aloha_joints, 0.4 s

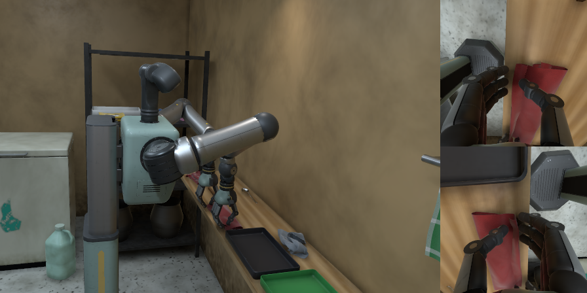R joints 111 1 -116 115 -59 9 21, 373 33 29, 0 0 -100, -100 -1 0, 17, tips 0 -18 145, 23 17 147, 0 17 147, -23 17 147. L joints 114 56 -126 138 -69 -3 -12, 360 255 29, 1 -1 -100, 100 1 1, 17, tips 0 18 145, 23 -17 147, 0 -17 146, -23 -17 147. Torso joints 711. Base. Camera -110 -1334 691, 30 93 -23, 95 -29 6
[1.986, 0.974, -2.191, 2.405, -1.212, -0.048, -0.209, 0.14, 0.000, 0.018, 0.145, 0.023, -0.017, 0.147, 0.000, -0.017, 0.146, -0.023, -0.017, 0.147, 1.934, 0.015, -2.019, 2.009, -1.029, 0.152, 0.371, 0.14, 0.000, -0.018, 0.145, 0.023, 0.017, 0.147, 0.000, 0.017, 0.147, -0.023, 0.017, 0.147, 0.711, 0.000, 0.000, 0.000]

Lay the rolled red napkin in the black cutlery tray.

[2.011, 0.964, -2.207, 2.405, -1.216, 0.023, -0.203, 0.15, 0.000, 0.020, 0.145, 0.023, -0.018, 0.147, 0.000, -0.018, 0.146, -0.023, -0.018, 0.147, 1.940, 0.013, -1.993, 2.067, -1.041, 0.137, 0.430, 0.15, 0.000, -0.019, 0.145, 0.023, 0.018, 0.146, 0.000, 0.018, 0.147, -0.023, 0.018, 0.147, 0.711, 0.000, 0.000, 0.000]
